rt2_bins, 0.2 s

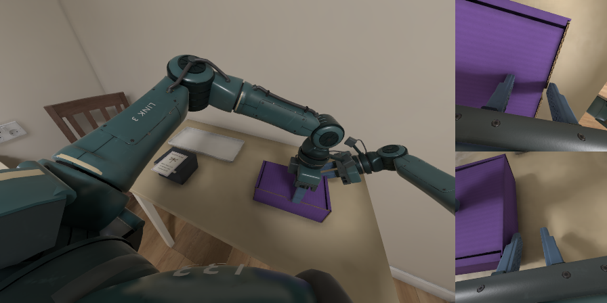R 600 -61 45, -11 78 -62, 99 14 0, 29. L 449 -9 81, -4 -1 -100, -99 -13 4, 51. Base. Camera 103 41 468, 68 37 -64, 48 -88 0

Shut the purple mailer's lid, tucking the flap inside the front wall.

0 128 128 128 128 128 128 187 128 128 128 128 128 128 135 128 128 128
